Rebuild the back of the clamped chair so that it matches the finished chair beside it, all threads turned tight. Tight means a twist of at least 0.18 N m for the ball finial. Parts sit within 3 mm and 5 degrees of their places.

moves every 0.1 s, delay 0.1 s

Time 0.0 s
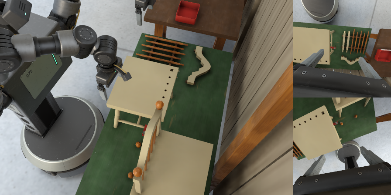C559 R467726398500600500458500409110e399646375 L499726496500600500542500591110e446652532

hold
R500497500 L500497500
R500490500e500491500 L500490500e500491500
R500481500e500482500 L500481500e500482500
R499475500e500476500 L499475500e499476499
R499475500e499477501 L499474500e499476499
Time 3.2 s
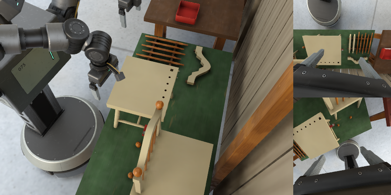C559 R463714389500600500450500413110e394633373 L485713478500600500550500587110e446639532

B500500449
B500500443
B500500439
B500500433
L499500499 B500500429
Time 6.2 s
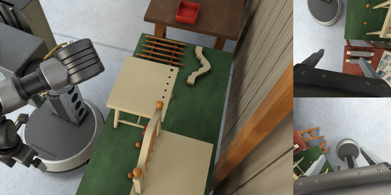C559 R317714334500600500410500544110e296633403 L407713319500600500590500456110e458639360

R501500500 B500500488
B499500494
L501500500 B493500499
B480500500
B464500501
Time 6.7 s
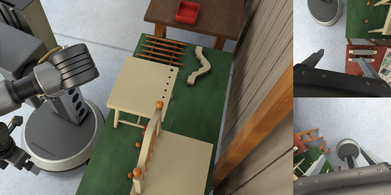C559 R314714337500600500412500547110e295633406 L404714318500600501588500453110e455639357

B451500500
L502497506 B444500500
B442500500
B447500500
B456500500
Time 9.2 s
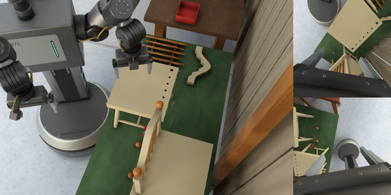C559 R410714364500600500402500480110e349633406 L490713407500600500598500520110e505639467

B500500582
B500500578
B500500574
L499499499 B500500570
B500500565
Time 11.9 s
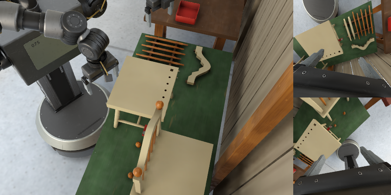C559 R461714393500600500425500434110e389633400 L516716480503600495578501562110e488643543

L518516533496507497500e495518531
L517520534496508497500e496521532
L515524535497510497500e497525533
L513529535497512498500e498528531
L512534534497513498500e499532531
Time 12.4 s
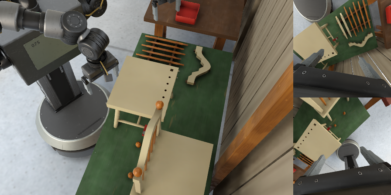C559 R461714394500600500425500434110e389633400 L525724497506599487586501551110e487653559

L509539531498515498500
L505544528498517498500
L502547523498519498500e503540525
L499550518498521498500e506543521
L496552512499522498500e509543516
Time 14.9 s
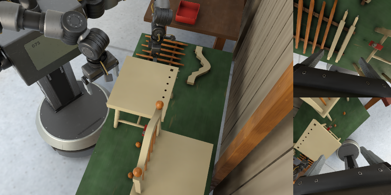C559 R461714394500600500425500434110e389634400 L514808502497600497486496401110e516717560

L501502501502509498500e504501495
L501501500501507499500e503500497
Le502500499
Le501499498
hold
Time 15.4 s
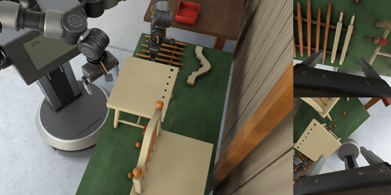C559 R461714394500600500425500434110e389633400 L515809502500600500472500404110e518717558

hold
hold
hold
L499511496500500499460
L497523492500500499460
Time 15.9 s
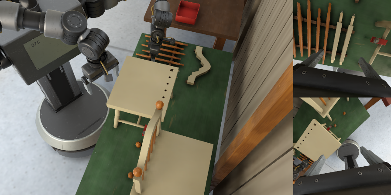C559 R461714394500600500425500434110e389633400 L515809502500600500472500404110e518717558

L497536489500500500460
L498542490500500500460
L498538493500500500460
L499527497
L499513500500500499500
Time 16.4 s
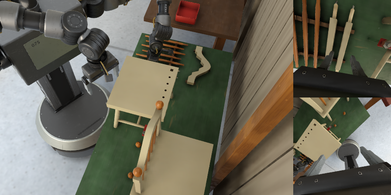C559 R461714393500600500425500434110e389633400 L514827498500600500472500404044e523722548

hold
L500500500
hold
hold
L499511499499500501500
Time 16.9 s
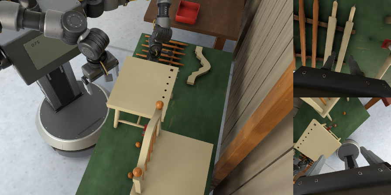C559 R461714394500600500425500434110e389633400 L514829498501600500471501404040e524723547

L499522499
L499528499
L500526499
L499521500
L499515500
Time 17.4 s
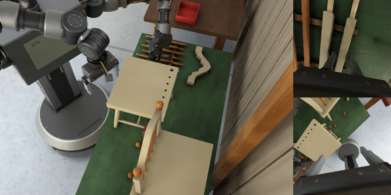C559 R461714394500600500425500434110e389633400 L513840498500600500472500404040e525728543

L499508500
L500503500
hold
L500499500500500500460
hold
hold
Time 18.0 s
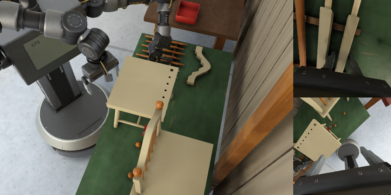C559 R461714394500600500425500434110e389633400 L513843498500600500471500404040e525730541

hold
hold
hold
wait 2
L500483499499501499500
L501466498497503498500
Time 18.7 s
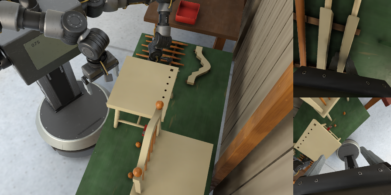C559 R461714394500600500425500434110e389633400 L513843498500600500471500404022e525730541

L504451496492506496500
L506447494488510494500
L508445491486512492500
L510445488485512492500
L511445485485512492500
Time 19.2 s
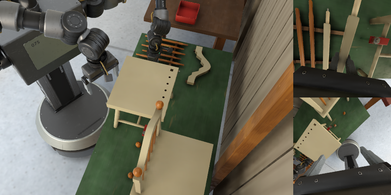C559 R461714394500600500425500434110e389633400 L515821495507599485460489409022e517720558

L513444485485512492500e466491538
L512444485485512492500e467497534
L512445485484512492500
L511446485485512492500
L511445483485512492500
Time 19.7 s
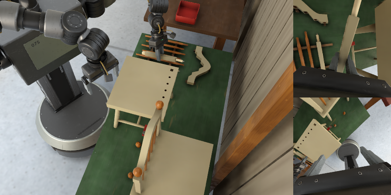C559 R461714394500600500425500434110e389633400 L521793488514590458440474425022e502715576

L510445479485512492500
L508447475484512492500e491504507
L506450468484512492500e498506501
L504454463484512492500e507505495
L502460457485512492500
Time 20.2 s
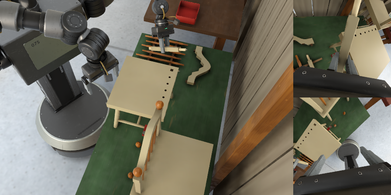C559 R461714394500600500425500434110e389633400 L525767477514573433422467447022e495716581

L500465452485512491500
L496472448485512491500
L494477446484512492500
L492483445484512492500
L491487444484512492500
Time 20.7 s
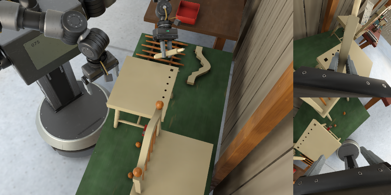C559 R461714394500600500425500434110e389633400 L525751453507552415409469473022e505716573

L491489444485511492500
L490490445485511492500
L490490445485512492500
L490491445485512492500
L490491445485512492500
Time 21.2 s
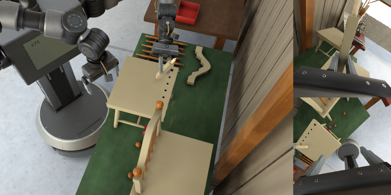C559 R461714394500600500425500434110e389633400 L520745425493529404402478500022e520715554

L490492446485511492500e524508446
L489493446485511493500e521509443
L490496449486511493500e517511444
L492505462489508494500e510515454
L495511476492505496500e505515468
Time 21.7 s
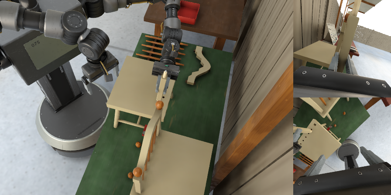C559 R461714393500600500425500434110e389633400 L515741396474504404403496526022e533720522

L497510490496502498500
hold
hold
hold
hold
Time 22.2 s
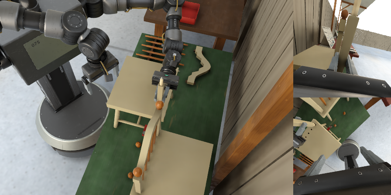C559 R461714394500600500425500434110e389633400 L514744392471500404404500529022e533722519

L500501500
L500503500499501501500
L500505500
L500506500
L500506499
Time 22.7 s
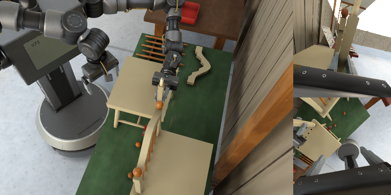C559 R461714394500600500425500434110e389633400 L514745392470499404404500530022e533723518

L500506500
L500506500
L500506500
L499506499
L499506500
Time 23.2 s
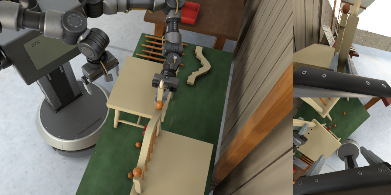C559 R461714394500600500425500434110e389633400 L514749392471499404404500529022e533725518

L500506500
L500506500
L500506500
L499506500
L500506500
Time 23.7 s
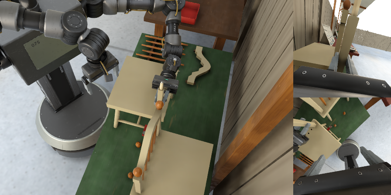C559 R461714394500600500425500434110e389633400 L514752392471499404404500529022e533726517

L500504500
hold
hold
L500500500
hold
hold
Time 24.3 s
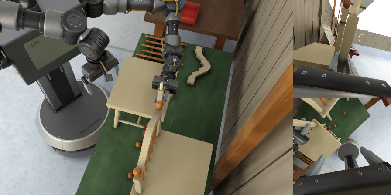C559 R461714394500600500425500434110e389633400 L514752392471499404404500529022e533727517

hold
hold
hold
L500501500500500500519
hold
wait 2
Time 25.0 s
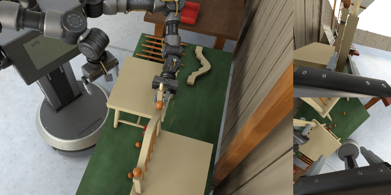C559 R461714394500600500425500434110e389633400 L514753392471499404404500529037e533727517

L500499501
L504499514501499500500
L508500529502499501492
L511501542506495503500
L511502546510492506500
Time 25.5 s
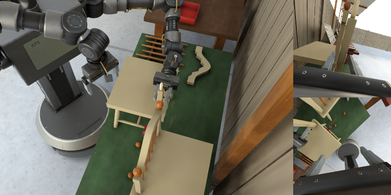C559 R461714393500600500425500434110e389633400 L516753399472501404404498528035e532726522

L509502549513489507500
L507503549514489507500
L505504550515489507500
L504504550515489508500
L503507550514489508500
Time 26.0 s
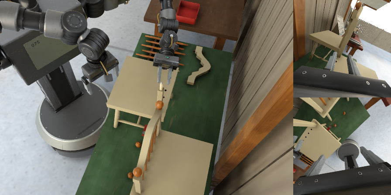C559 R461714393500600500425500434110e389633400 L520754424489521403402482507033e523719548

L503509549514489508500
L504512549514489507500
L504514549515489507500
L503518549515489508500e468497531
L503520548515489508500e469500527
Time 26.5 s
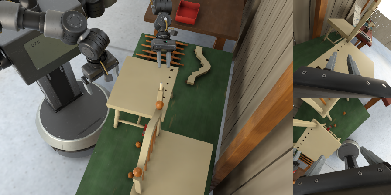C559 R461714394500600500425500434110e389633400 L522760449504544410406471482033e508715570

L503522547514489508500
L503525546514489508500
L502528545515489508500
L502530544515489508500
L502532543515489508500
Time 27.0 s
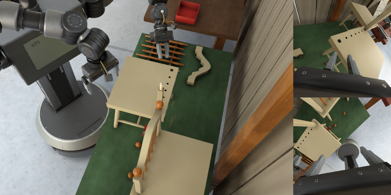C559 R461714394500600500425500434110e389633400 L523772472512565425416466457033e494714581

L502533542515489507500
L502534541515489507500
L501534542514488508500e496497501
L501534542514488508500e498497501
L501533542515489507500e502498498
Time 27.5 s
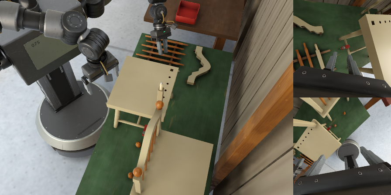C559 R461714393500600500425500434110e389633400 L524789494515583446432469434033e490710584

L500534541515489507500e504498498
L500534541515489508500
L500533542515489508500
L500532542514489508500
L500533541514488507500
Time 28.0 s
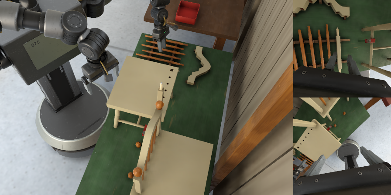C559 R461714394500600500425500434110e389633400 L524806514511595471449480416033e492709583

L500534540515488507500
L499537535515489507500
L499540529514489508500
L499536518510492505500
L499528509507495503500
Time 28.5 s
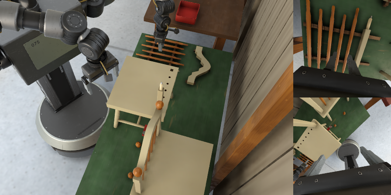C559 R461714394500600500425500434110e389633400 L524826532501600497470497405033e504713574

L499515503
L500505500
hold
hold
hold
L499510500
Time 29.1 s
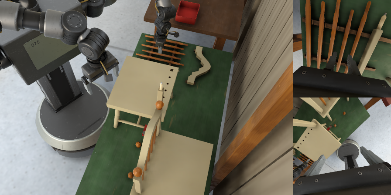C559 R461714394500600500425500434110e389633400 L524830533500600500471500404033e507714571

L498521500500500501500
L498527501
L500526500
L500521500
L499515500
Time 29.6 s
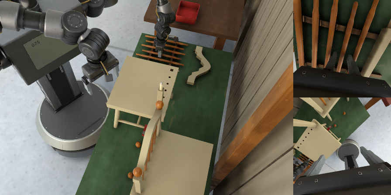C559 R461714394500600500425500434110e389633400 L524840533499600500471500404033e511718566

L500508500
hold
hold
L499499500500500500468
hold
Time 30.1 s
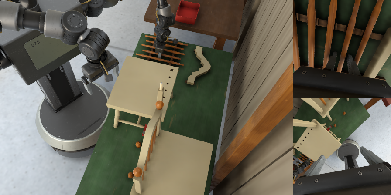C559 R461714394500600500425500434110e389633400 L524843533499600500471500404033e513720564

hold
hold
hold
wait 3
L500483498499501499500
L501465496497503498500
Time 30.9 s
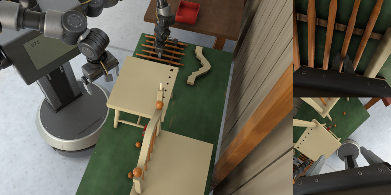C559 R461714394500600500425500434110e389633400 L523843533499600500471500404013e512719565

L501450489492506495500e469478534
L500446481488509493500e463481536
L500447471486511492500e463486532
L501450464485512492500
L501452459484513492500
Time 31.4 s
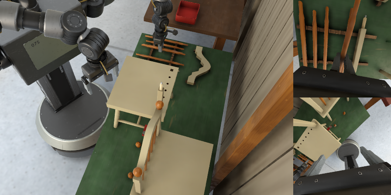C559 R460713394500600500425500434110e389633400 L524821526507599486460490409013e499711578

L499453459485513493500
L499453459485512492500
L499451458484512492500
L499452458484512492500e486502508
L499452458485512492500e490503507
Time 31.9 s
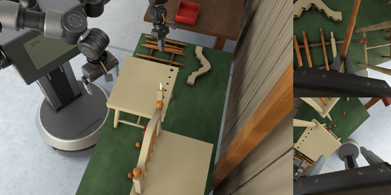C559 R461714394500600500425500434110e389633400 L524797506514590459440475424013e489708585

L499452459485512492500e493505505
L499451459484513492500
L499451459484513492500
L498451459485512492500
L498451459485512492500
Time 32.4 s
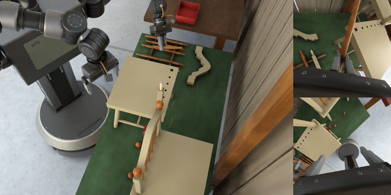C559 R461714394500600500425500434110e389633400 L523771484514572432420467450013e487710586

L497452459485512492500
L497453457484512492500e516509490
L497456455484512492500
L497461452485512492500
L497466448485512492500
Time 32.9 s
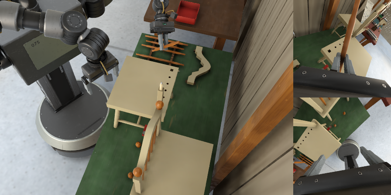C559 R461714394500600500425500434110e389633400 L522750465507552415409469473013e493713582

L496473445485512492500
L496478443484512492500
L496486442484511492500
L496492441484512492500
L496500441485512492500
